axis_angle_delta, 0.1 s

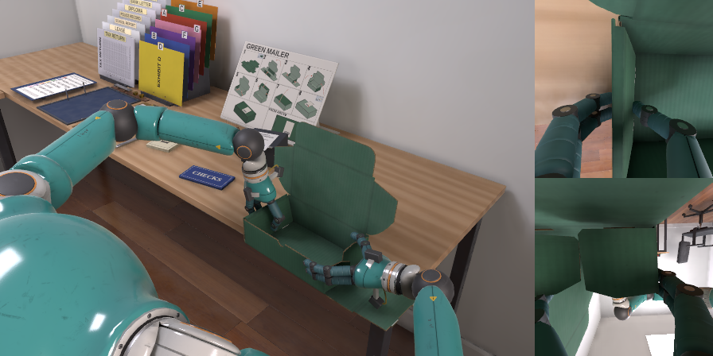R 552 -101 830, -3 98 -21, -100 -4 -1, 126, tips 0 -97 130, 12 45 152, -12 50 150. L 599 110 786, 18 -10 -98, -7 -99 8, 20, tips 0 18 143, 12 -19 145, -12 -19 144. Base. Camera -106 -547 1487, 63 59 -51, 68 -73 0

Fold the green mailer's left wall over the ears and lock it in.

right position: -0.1 0.0 -0.8; rotation: -0.06 1.00 0.07 2.7; thumb: 0.0 -0.3 -0.2; index: 0.0 2.8 -0.5; middle: 0.0 2.6 -0.5
left position: 0.1 0.3 -0.4; rotation: -0.96 0.12 -0.23 3.1; gripper: 0.5; thumb: 0.0 -1.6 -0.6; index: 0.0 1.5 -0.5; middle: 0.0 1.4 -0.5
base: 0.0 0.0 0.0
